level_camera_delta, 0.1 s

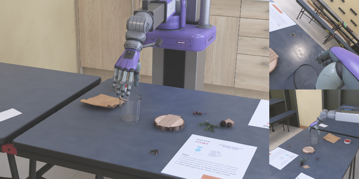R -9 528 1482, 0 100 0, -32 0 -95, 93, tips 15 -10 122, 21 103 119, 4 105 123, -13 105 119, -28 102 98. Camera 651, 0 34 94, 100 0 0

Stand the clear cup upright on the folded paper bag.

R500514499t500500500i500501500m500500500r500500500l500500500
